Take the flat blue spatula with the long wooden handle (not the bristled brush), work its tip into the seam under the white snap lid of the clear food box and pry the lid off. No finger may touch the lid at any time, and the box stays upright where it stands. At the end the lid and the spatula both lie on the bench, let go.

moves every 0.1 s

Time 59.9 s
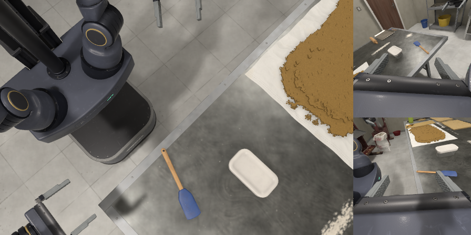C577 R430702240571532562564506423110e360636258 L498683362508530405407536503110e426627404

R499499501 L499500501
Le497502505
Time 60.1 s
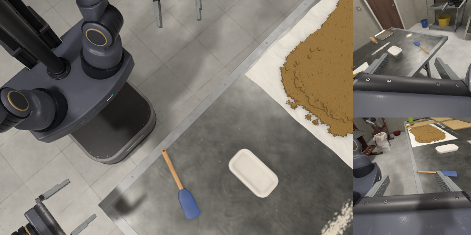C577 R430702240571532562564506423110e360636259 L498683362508530405407536503110e426627404

Le494506514
R500500500 Le491510521
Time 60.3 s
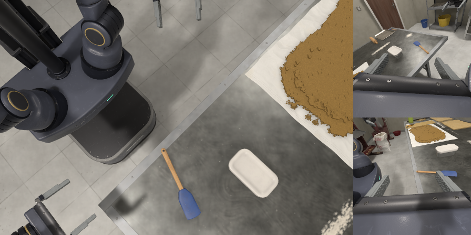C577 R430702240571532562564506423110e360635259 L498683362508530405407536503110e425628406

Le490512524
Le491514525
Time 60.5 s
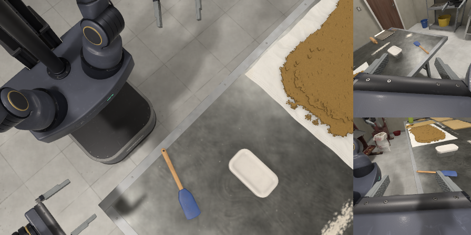C577 R430702240571532562564506423110e360636258 L498683362508530405407536503110e423631412

Le491515525
Le492517526
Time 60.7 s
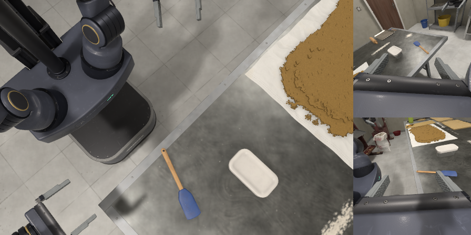C577 R430702240571532562564506423110e360636258 L498683362508530405407536503110e422634417

Le493519527
Le494520527
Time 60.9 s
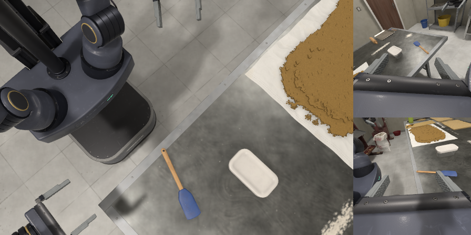C577 R430702240571532562564506423110e360636258 L498683362508530405407536503110e420638423

Le495522527
Le496524527
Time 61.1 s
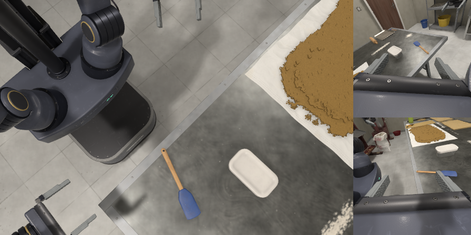C577 R430702240571532562564506423110e360636258 L498683362508530405407536503110e419643429

Le498526526
Le499526525
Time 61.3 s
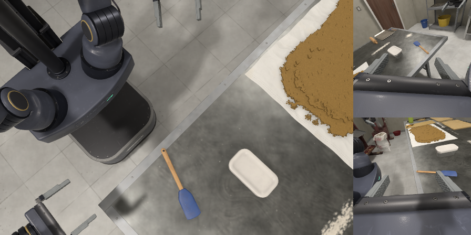C577 R430702240571532562564506423110e360636258 L498683362508530405407536503110e419649435

R500499501500500500460 L500499500500500500494e501527524
R503502502500503500460 L500502496500498501500e501518515
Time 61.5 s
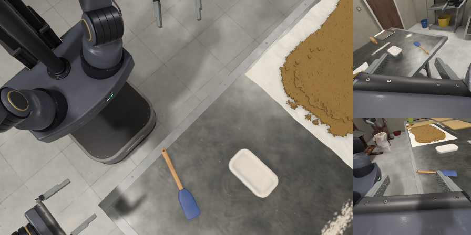C577 R431702240572532562563506423108e360636258 L498683362508530405407535503110e419655440

R509505503500507501460 L501506488500495502500e499505504
R515509504500511501460 L503511479500491503500
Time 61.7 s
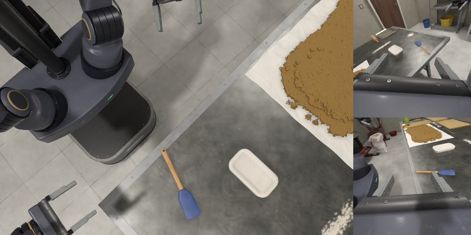C577 R433704241575533557558506419080e359635259 L498685358512530405406534498105e419656442

R521513505500515502460 L504517472499488505500
R524514505499518502469 L505519468498487506500
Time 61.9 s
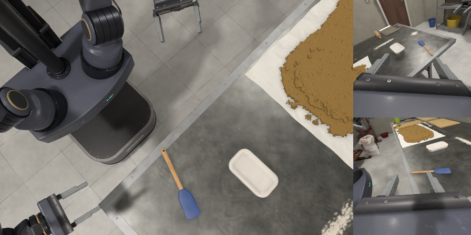C577 R438707242581534547548507413057e359634261 L499689352520530407405529489104e419655440

R526514506499519502500 L505520466498486506500
R524514505500519502500 L505521466499485506500
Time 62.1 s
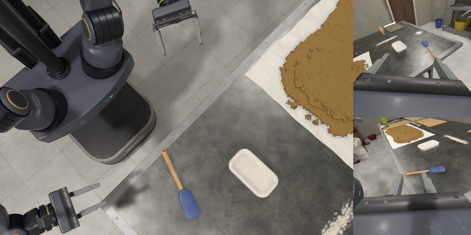C577 R444710243587535535535507407042e359633263 L501694344528530409405525479104e422653440

R524515505500519502500 L505521465499485507500
R521514504499517502500 L504520468499486506500
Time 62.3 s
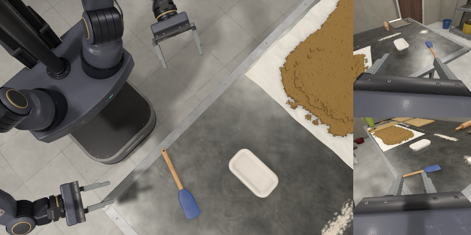C577 R449713244590537523522508403042e359632264 L502698337536531412407520469104e427652440

R518512504499515502500 L504518473499488505500
R517511504500514502500 L504516475499489505500
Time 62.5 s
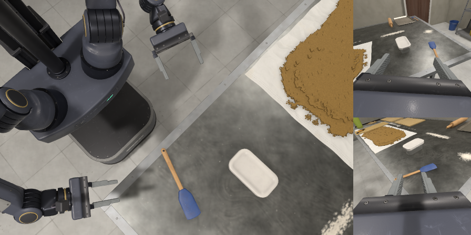C577 R453716244591538513511508401042e360632264 L503702331543532415410516461104e437656443

R516510504500513501500 L503515477499490505500
R516509504500512501500 L502515478499490505500
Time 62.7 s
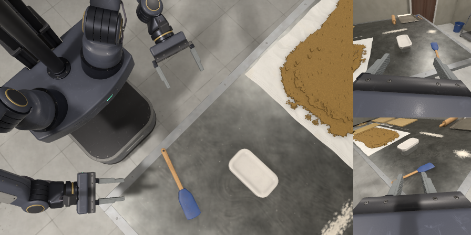C577 R457718245592539504502508400042e361632264 L503705326547533418412512454104e452664447

R515509503500512501500 L503515478500490505500
R515510503500513502500 L504515476500490504500
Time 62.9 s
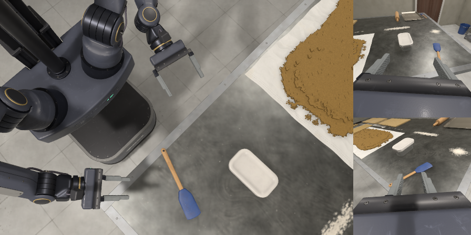C577 R460720246592540496493508401042e364632263 L504709321552535422415509448104e468670445

R516512504500515502500e529498506 L504516474499489504500
R517511504500515501500e538497512 L506517474499489504500
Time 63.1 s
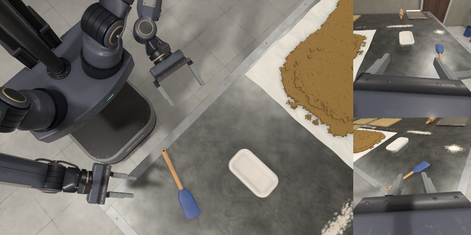C577 R464723247590542487482508402042e369632264 L505713315557535426419506441104e484671436

R517512504500515501500e543497518 L511519475499491504500
R516513503500516502500e550497530 L513520476500494503500
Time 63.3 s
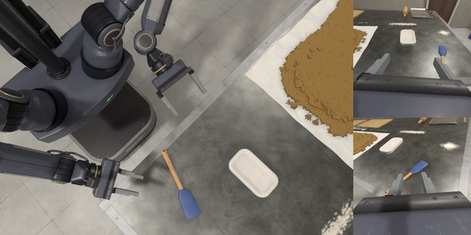C577 R468726248587543477471508405042e379632267 L508717310560537429423503436104e496673424

R512512504500513502500e554497546 L512517482500496501500
R509507503500509501500e554498561 L509512488500498500500
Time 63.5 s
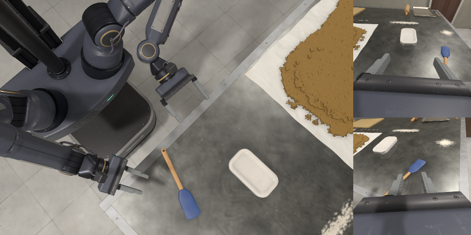C577 R470729248584545470463507407042e391631277 L511721306562537431425503434104e504677416

R507504502500508501500e551505569 L508509492
R507503502499507501500e548513574 L508509492
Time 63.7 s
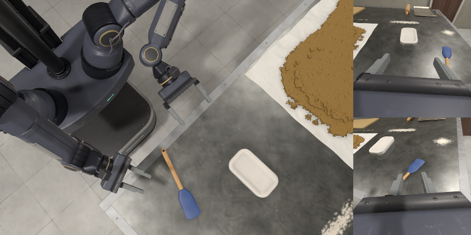C577 R472730249582545465458507410042e402632291 L513723304562537431425503434104e506679414

R507503502499507500500e544522574 L508510491500500501500
R509504502499508500500e542535581 L510511490500499501500
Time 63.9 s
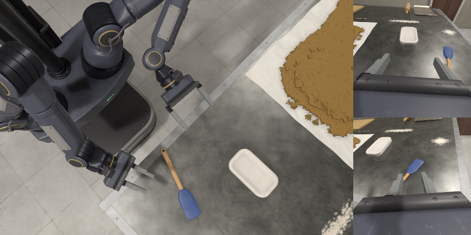C577 R474731249580545461453506412042e412636307 L515725302562538431425502434104e508682412

R510506503499509501500e538550587 L511513488
R512507504499511501500e529558583 L513515487500499500500
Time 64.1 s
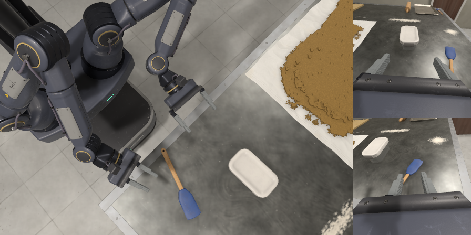C577 R477732250577546455447505415042e420646325 L518729299562538431425502433104e510686410

R513508504500513501500e518560571 L516517485500499500500
R515511504500515501500e509558559 L520521481500499500500
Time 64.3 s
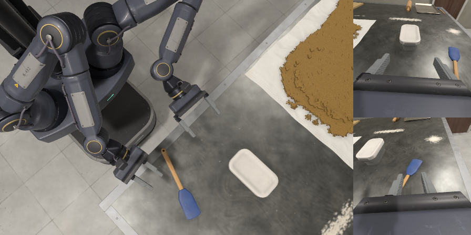C577 R480734250571546447439504421042e424659341 L522733296563538432426502433104e513690406

R516513505500517501500e502549543 L523525477500498501500
R517514506500518502500e498534529 L525527476500498501500
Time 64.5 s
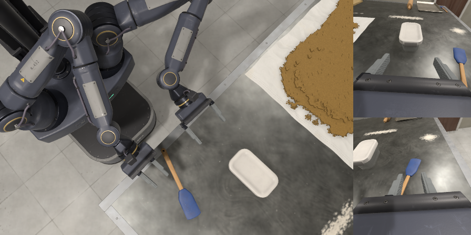C577 R484737252563547439429504430042e425669350 L527739290564538433427501431104e515696402

R518516507500519502500e499524518 L525527476500498501500
R518515507499519502500 L524526478e507517480
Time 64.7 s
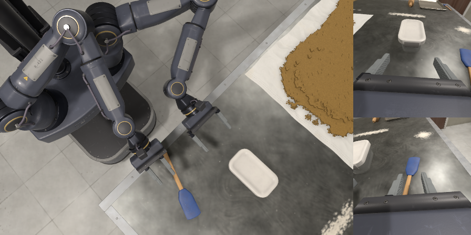C577 R489741253553548430420502440042e425675355 L533745285564539434428501430104e517702397

R516514506500518502500 L522524479500499500500e506516480
R512512505500515502500e507502491 L518519483500499500500e504515484
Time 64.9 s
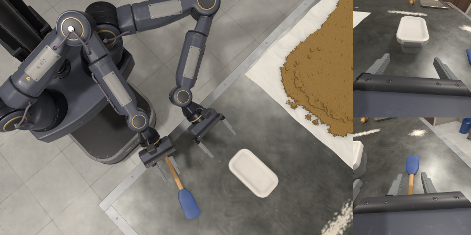C577 R492744254543549424413501451042e426677355 L538751281565539435429501430104e519705393

R509509504500511501500e507498488 L513514487500499501500e502512489
R504502502500505500500e504497493 L506505494e501505495
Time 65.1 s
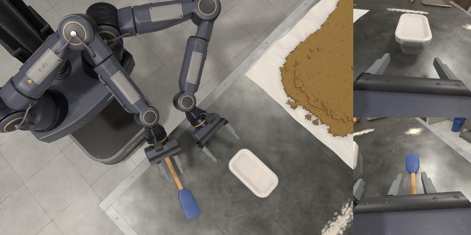C577 R494745255538549421410500457042e427677352 L541753278565540435429500430104e519708390

Le500502499
hold
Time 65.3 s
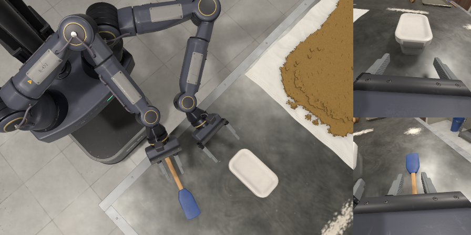C577 R494746255537549421410500457042e428677352 L541753278565540435429500430104e519708390

R498499500500500500500
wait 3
L498498500
hold
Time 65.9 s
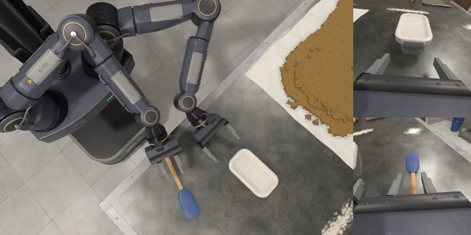C577 R494746255537549421410500457042e428677352 L541753278565540435429500430104e519708390

L498498500
hold
hold
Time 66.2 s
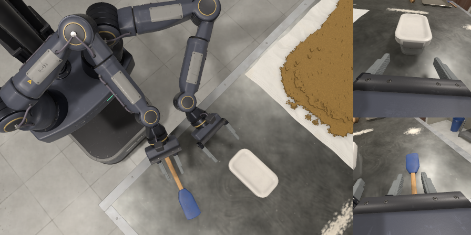C577 R494746255537549421410500457042e428677352 L540753278565540435429500430104e519708390

R499500499 L500500499499500500496
R500506496 L504503494
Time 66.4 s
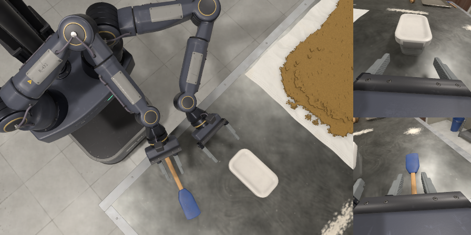C577 R494746255537549421410500457042e428677352 L541753278565539435429499430104e519709390

R502513492e510510493 L510507489
R503520489e513514490 L514510484
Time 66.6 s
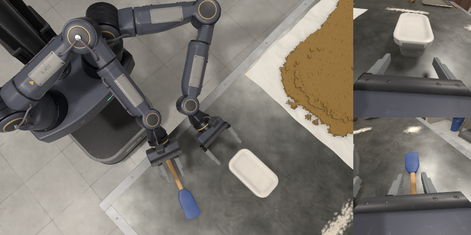C577 R495750253537549421409500458042e430679351 L544755275565539435429499430100e519710388

R504523489e514517490 L517509483e500520487
R503521490e512516491 L516507483e498529491
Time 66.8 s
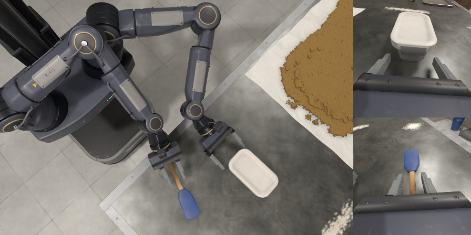C577 R496755250537549421409500457042e433682349 L548757271565539435429499429100e519714385

R502515493e509512493 L511503489e498522494
R500508497e504507496 L504500496e498511498
